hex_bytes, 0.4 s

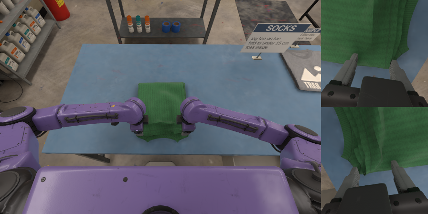R 114 649 229, 0 100 7, -2 -7 100, 70. L -98 651 229, 0 100 8, 2 8 -100, 70. Base. Head 0 63. Camera 1534, 0 89 45, 100 0 0

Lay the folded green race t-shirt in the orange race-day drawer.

7F670583D7EB7FD7FF4098068F783D8177FC8013FF800800800800800
